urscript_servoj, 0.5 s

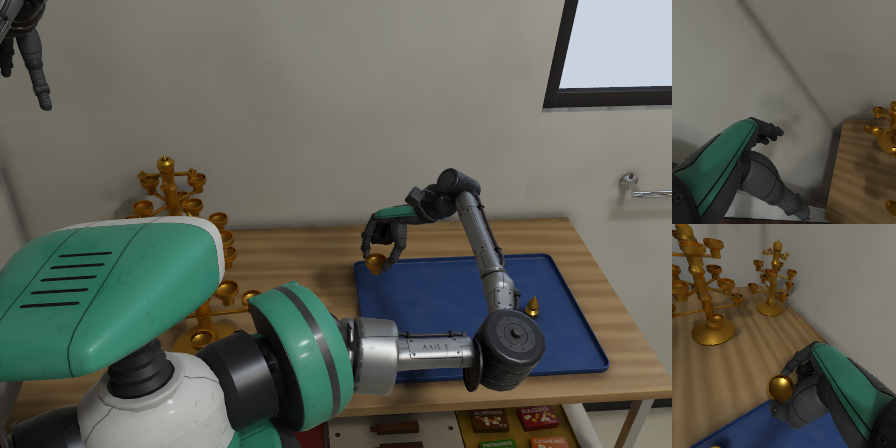R joints 118 122 -90 101 121 -84 -23, 307 -521 171, -9 39 -92, 98 21 -1, 22, tips 15 22 124, 15 72 125, 6 45 63, -10 42 56, -22 41 51. L joints 156 -3 -81 41 83 -113 54, 478 -4 586, 11 3 -99, -95 -28 -12, 96, tips 15 12 123, 21 -106 124, 4 -106 125, -13 -107 122, -28 -104 102. Torso joints 186. Base. Camera -484 89 967, 68 -44 -58, -54 -84 1
servoj([2.0584, 2.1296, -1.5757, 1.7543, 2.1118, -1.4600, -0.4038]) # right
rq_move(196) # right
set_thumb([0.015, 0.022, 0.124]) # right
set_index([0.015, 0.072, 0.125]) # right
set_middle([0.006, 0.045, 0.063]) # right
set_ring([-0.010, 0.042, 0.056]) # right
set_little([-0.022, 0.041, 0.051]) # right
servoj([2.7295, -0.0520, -1.4149, 0.7074, 1.4543, -1.9667, 0.9432]) # left
rq_move(0) # left
set_thumb([0.015, 0.012, 0.123]) # left
set_index([0.021, -0.106, 0.124]) # left
set_middle([0.004, -0.106, 0.125]) # left
set_ring([-0.013, -0.107, 0.122]) # left
set_little([-0.028, -0.104, 0.102]) # left
set_torso([0.186])
set_base([0.000, 0.000, 0.0000])

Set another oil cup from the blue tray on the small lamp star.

servoj([2.0118, 1.8445, -1.5094, 1.7574, 2.0752, -1.3162, -0.1207]) # right
rq_move(236) # right
set_thumb([0.017, 0.042, 0.119]) # right
set_index([0.018, 0.052, 0.120]) # right
set_little([-0.021, 0.040, 0.052]) # right
set_base([0.000, 0.000, 0.0002])
